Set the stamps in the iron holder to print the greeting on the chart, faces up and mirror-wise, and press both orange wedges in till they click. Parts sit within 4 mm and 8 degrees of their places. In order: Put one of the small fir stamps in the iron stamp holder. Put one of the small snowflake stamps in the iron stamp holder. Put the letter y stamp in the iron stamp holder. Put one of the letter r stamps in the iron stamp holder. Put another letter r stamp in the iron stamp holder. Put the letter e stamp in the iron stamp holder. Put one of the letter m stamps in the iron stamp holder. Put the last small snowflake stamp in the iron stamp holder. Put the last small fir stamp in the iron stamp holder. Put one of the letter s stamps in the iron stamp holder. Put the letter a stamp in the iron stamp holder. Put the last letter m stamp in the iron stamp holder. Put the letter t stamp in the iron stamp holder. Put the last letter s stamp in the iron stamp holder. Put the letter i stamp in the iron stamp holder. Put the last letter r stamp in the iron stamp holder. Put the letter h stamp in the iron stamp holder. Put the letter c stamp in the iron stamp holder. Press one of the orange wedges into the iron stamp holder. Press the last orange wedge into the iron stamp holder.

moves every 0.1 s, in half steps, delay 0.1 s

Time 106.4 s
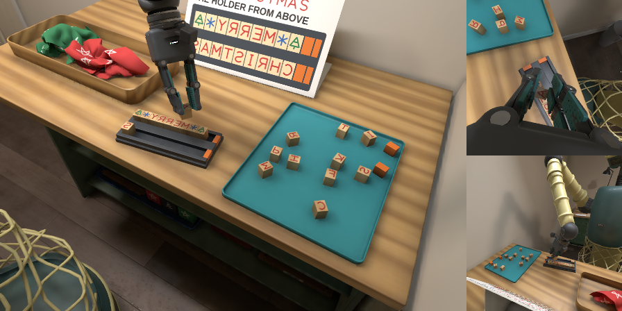C547 R475606385527587460417500444023e474463332

R424500497500430502500
R422502497500434500500e464474518
R426504497500446500500
R436510495500458502500
R460516498500476502500
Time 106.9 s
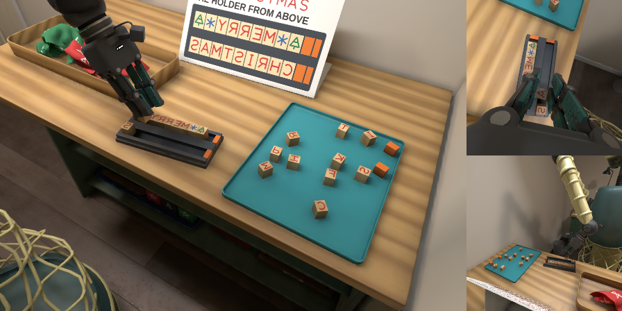C547 R455607384545587481460500408023e464457338

R482520500500492502500
R494518500500498502500
R500510500
R500504500
hold
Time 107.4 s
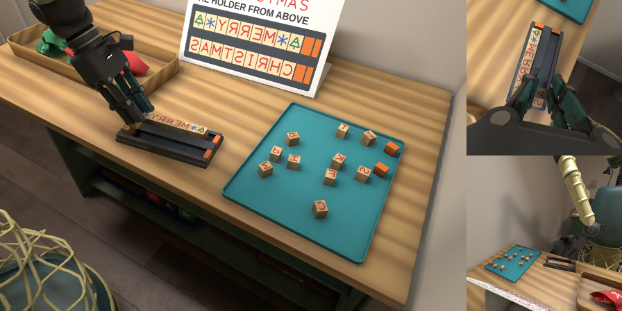C547 R453611384545588483464500407023e464458342

hold
hold
R498508498
R496518498e506516514
R498524500e508520518
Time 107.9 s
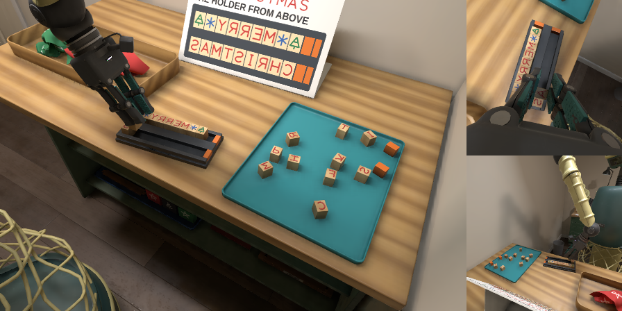C547 R452613384544588483464500407023e464460343

R500524500e504518518
R498520500e502516516
R496516502e502514514
R496512502e502510512
R498508500e500508508
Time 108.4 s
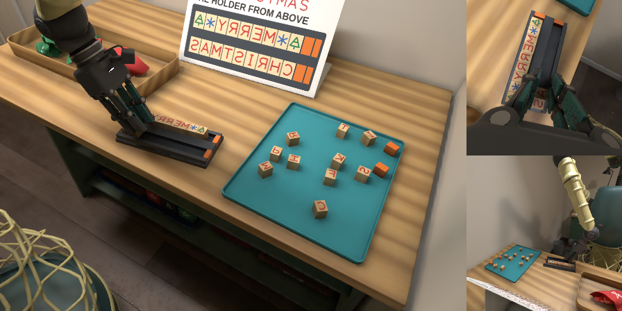C547 R452618384545588483464500407023e465464347

R498504500e500504504
R498502500e500504502
R498502500e500502502
Re502502500
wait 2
R498500500500500500512
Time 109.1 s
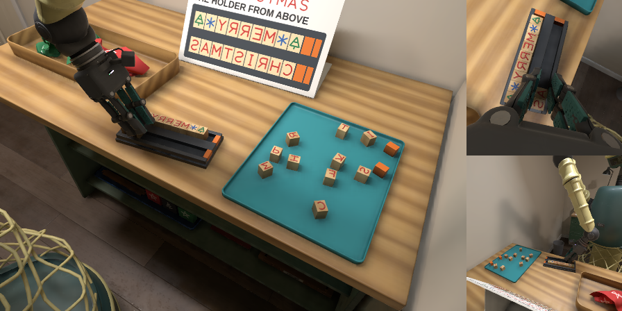C547 R452619384545588483464500407023e465464348

R498496500
R498482500
R504466500500502500500
R524448492500508500500e506468446
R548440482500516500500e517464422
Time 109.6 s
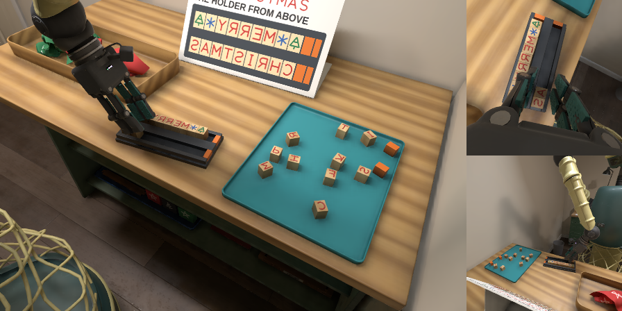C547 R452613384545588482463500407035e465459342

R582450469500524502500e529474410
R608466461500530500500e539488410
R622482457500536500500e543504420
R624492455498540500500e543514430
R624498455498542498500e541520440
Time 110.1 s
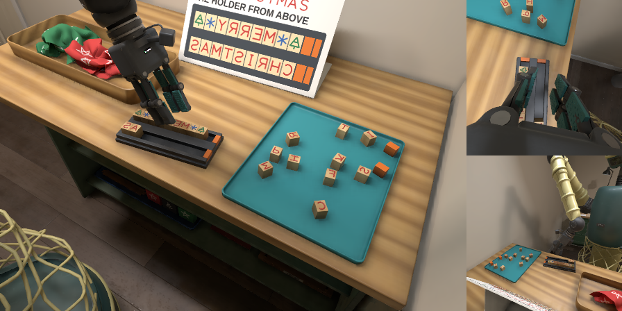C547 R479603374537588471439500421035e475457318

R624500455498540498500e540524446
R622502455500536498500e538526450
R618506457500532498500e534530458
R598514465500526498500e530532474
R574522475498516498500e524530488
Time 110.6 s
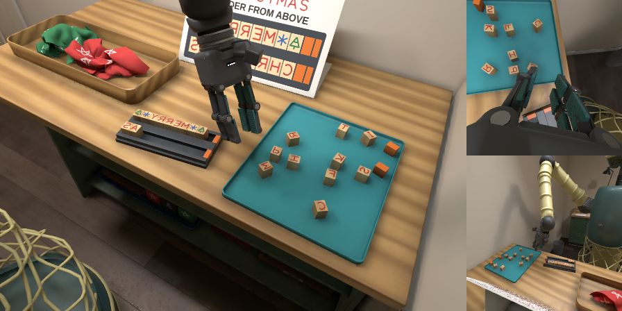C547 R512604362525588460415499447035e486465305

R542526486498508498500e518524502
R514526496e510518510
R502518500
R500510502500500498500
R500504502
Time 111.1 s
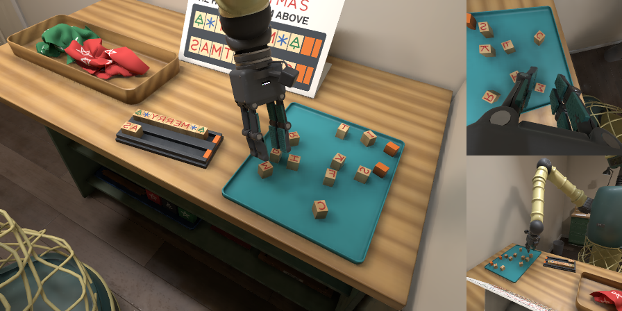C547 R520610359523588458412499452035e489470306

hold
hold
hold
R498510500
R500522500500502500500
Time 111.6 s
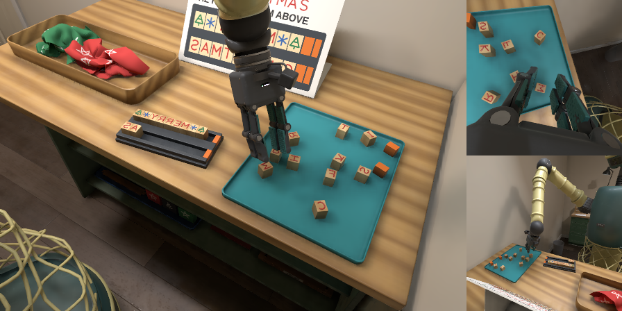C547 R520611359523588458412500452035e489470306

R500532500
R500534500
R500528500e512520508
R498520500
R498512500
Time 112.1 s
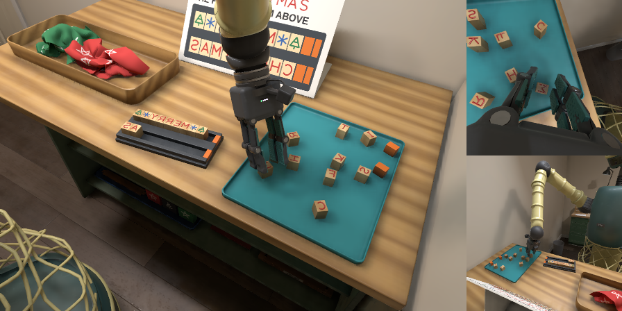C547 R520619359523588457412500453035e492475310

R498508500500500500483
R500504502
R500502500
R500502500
hold
R500502500500500500494
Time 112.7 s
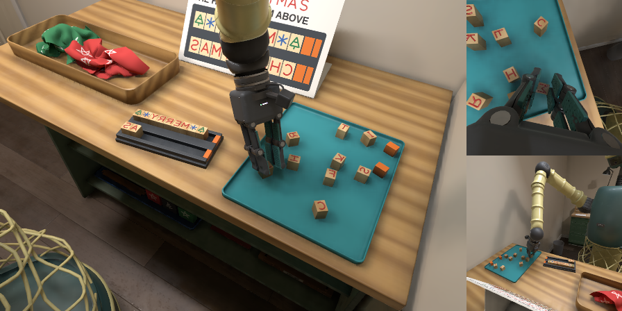C547 R520620359523588457412500453023e492476310

hold
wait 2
R498486500
R498468500500502500500
R490452504500510500500e488474482
R480446508500522500500e486474486
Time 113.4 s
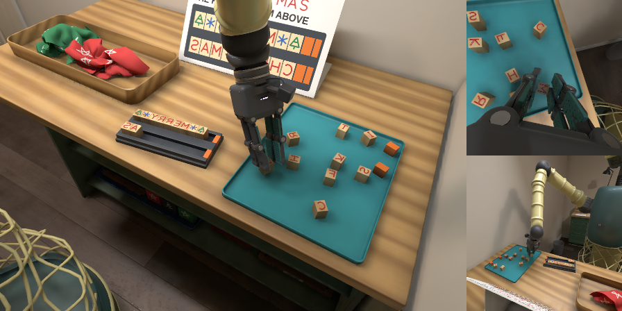C547 R519614360521588457410500455023e490472308

R460456514500538500500e486480502
R440470519500554500500e488488516
R430482523498566500500e492496522
R430488525498572502500e498504518
R434494523500574502500e502506510
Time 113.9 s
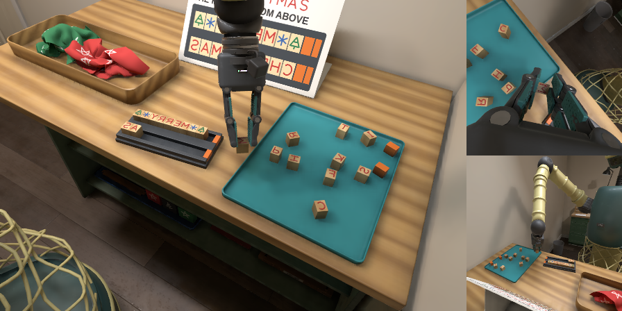C547 R504606365498588452400501506023e487469311

R438498521500574502500e502504502
R438498521500574502500e502502496
R438498521500574502500e504500488
R440500521500574500500e504498482
R442502521500574500500
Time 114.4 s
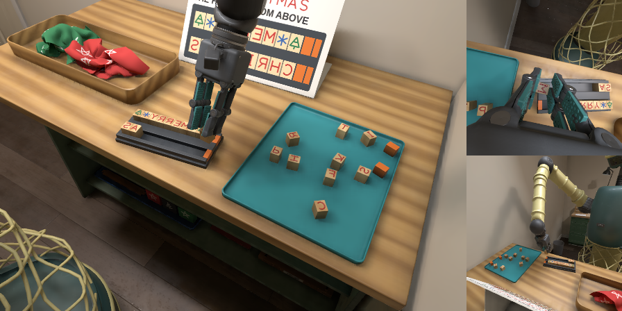C547 R487606371468588465427501569023e487468310

R442500521502574502500
R440500523502574502500
R438500523502574500500
R436500523500572500500e490480474
R432500527500572500500
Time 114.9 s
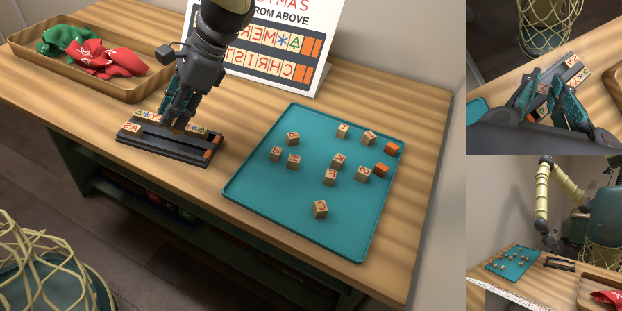C547 R470606377453588494488501599023e484463305

R430502527502570500500
R434506525502558500500
R442510521502544500500
R462516514500528500500
R482520506
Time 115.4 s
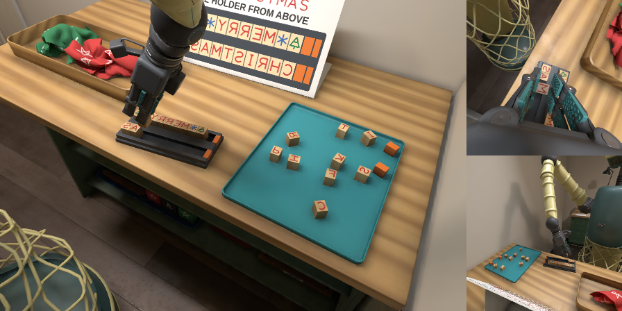C547 R454608384456588516535500594023e480458306

R494516502
R498510500
hold
R500502500500502500500
hold
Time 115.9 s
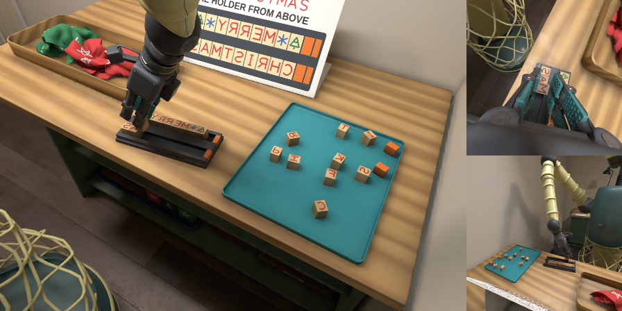C547 R454611384455588517536500593023e481460307

hold
R500510500
R500520500500502500500
R500524500
R498522500
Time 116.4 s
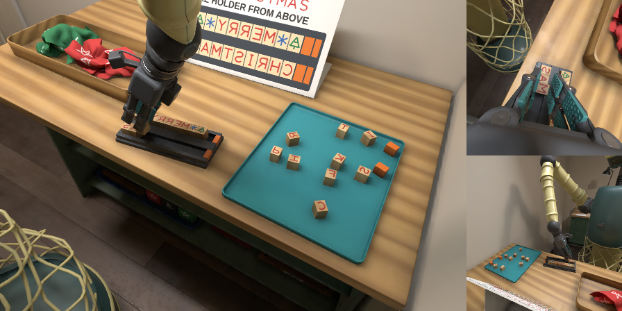C547 R454614384455588518537500593023e483462309

R496520502
R496516502
R498512502
R496508502
R496506502
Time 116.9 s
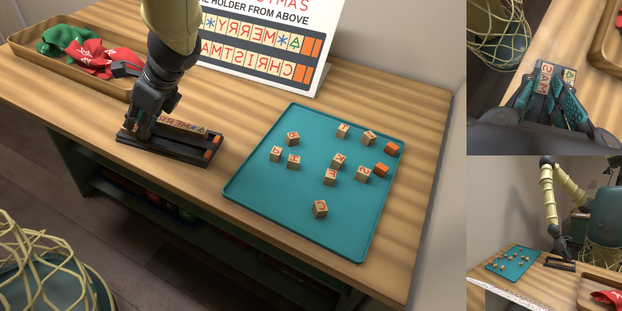C547 R453618384456588517537500593023e484465312

hold
hold
R498502500
hold
hold
R498500502500500500512
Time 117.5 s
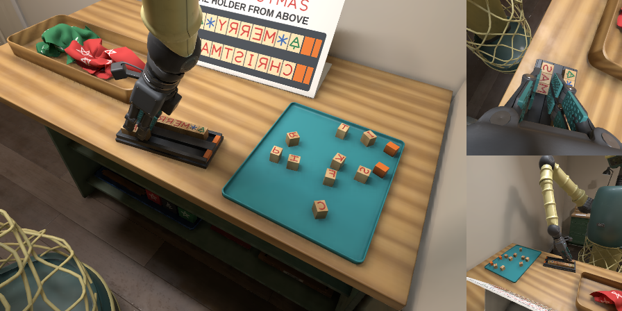C547 R453619384456588518537500593023e485465311

R498498502
R498484502
R502470500
R520456500e492478464
R548448502500502500500e494480454
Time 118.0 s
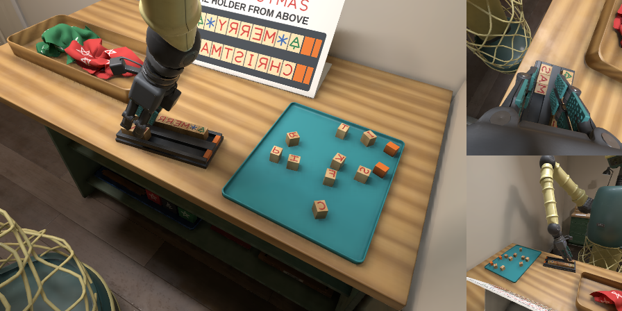C547 R454614384456588518537500593035e483462308

R582458505500506502500e500490458
R610472507500506500500e510506466
R624486509500506500500
R628494507500508500500
R628500507500510500500
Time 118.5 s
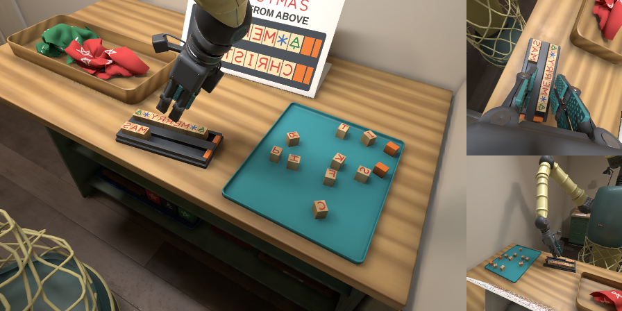C547 R481606386456588520542500591035e486464299

R626500509500510500500
R626502509500510498500e528540498
R628502509500510498500e528542500
R628500507500510498500e528546506
R628500507500510498500
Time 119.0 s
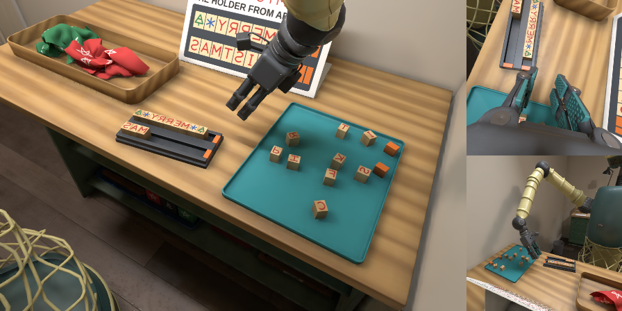C547 R517605387458587524550500587035e494475298

R626502509500510498500
R626502509500508498500
R624502509500508498500
R618504509500508500500
R596508509e524566524
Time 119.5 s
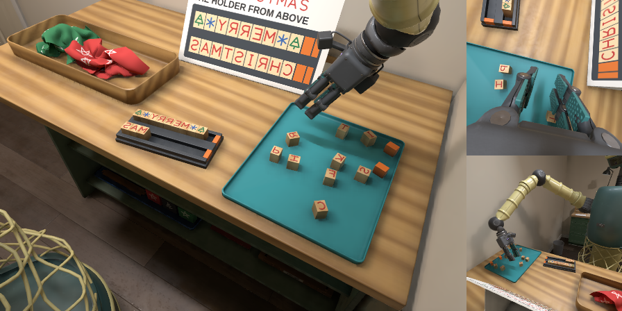C547 R552605389460588527557501582035e501492306

R572514507500504498500
R542518504
R516520504
R502516504
R498510502
